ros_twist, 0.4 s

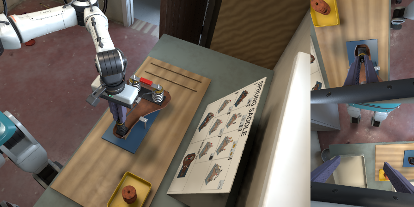R 342 -6 389, 0 0 -100, 0 100 0, 128. L 390 390 161, 0 0 -100, -97 -24 0, 14. Base. Camera 746 100 870, -34 47 -81, 79 61 2

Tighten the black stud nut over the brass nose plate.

right_twist: {linear: {x: 0.000, y: 0.000, z: 0.000}, angular: {x: 0.00, y: 0.00, z: 0.00}}
right_gripper: {position: 0.128}
left_twist: {linear: {x: 0.000, y: 0.000, z: 0.000}, angular: {x: 0.00, y: 0.00, z: -1.33}}
left_gripper: {position: 0.000}
cmd_vel: {linear: {x: 0.000, y: 0.000}, angular: {z: 0.000}}
